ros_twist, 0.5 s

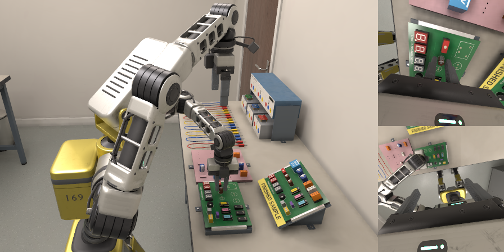R 338 52 476, 0 0 -100, 0 -100 0, 110. L 394 169 43, 0 0 -100, 100 -4 0, 21. Base. Camera 149 -753 793, 11 88 -46, 99 -12 1

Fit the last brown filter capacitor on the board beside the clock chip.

right_twist: {linear: {x: 0.000, y: 0.000, z: 0.000}, angular: {x: 0.00, y: 0.00, z: 0.00}}
right_gripper: {position: 0.110}
left_twist: {linear: {x: 0.008, y: 0.119, z: 0.033}, angular: {x: 0.00, y: 0.00, z: 0.00}}
left_gripper: {position: 0.021}
cmd_vel: {linear: {x: 0.000, y: 0.000}, angular: {z: 0.000}}
